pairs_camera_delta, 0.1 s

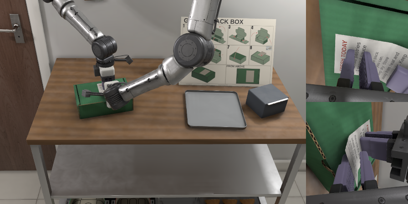R -170 -38 1383, -25 -11 96, -12 -98 -14, 13. L -188 -70 1437, -2 79 61, 28 59 -76, 12. Base. Camera 903, 2 -79 -61

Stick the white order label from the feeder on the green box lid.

R: position x=+4 y=+1 z=-16 | L: position x=+0 y=+2 z=+2 rotation rx=-0.1 ry=+0.0 rz=-0.1 grip=+1 | base forward=+0 left=+0 turn_left=+0.0
